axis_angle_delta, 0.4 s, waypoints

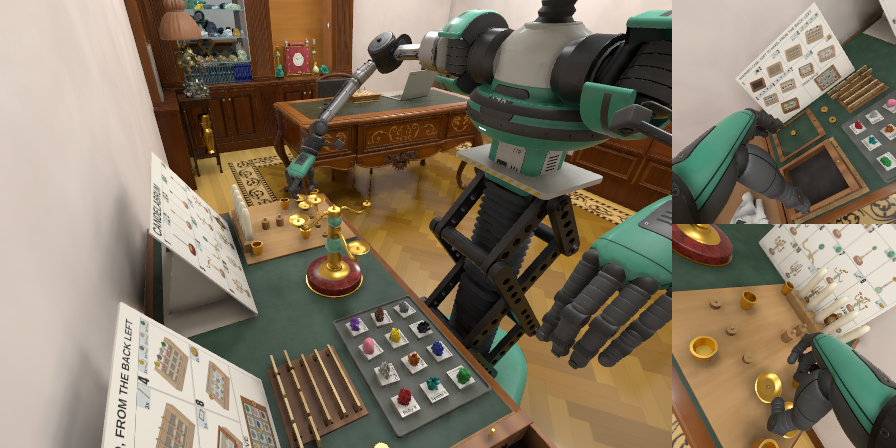R 426 -406 61, -1 0 -100, 88 48 -1, 33, tips 15 14 109, 15 80 110, 6 43 74, -10 40 66, -22 40 59. L 395 430 314, 0 1 -100, -100 0 0, 96, tips 15 12 123, 21 -106 124, 4 -106 125, -13 -107 122, -28 -104 102. Base. Camera 734 544 579, -34 -77 -53, -91 41 0

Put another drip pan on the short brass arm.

right position: -0.3 -0.1 -4.1; gripper: 3.3; thumb: 0.0 0.0 0.0; index: 0.0 0.0 0.0; middle: 0.0 0.0 0.0; ring: 0.0 0.0 0.0; little: 0.0 0.0 -0.1
left position: 0.0 0.0 0.0
base: 0.0 0.0 0.0
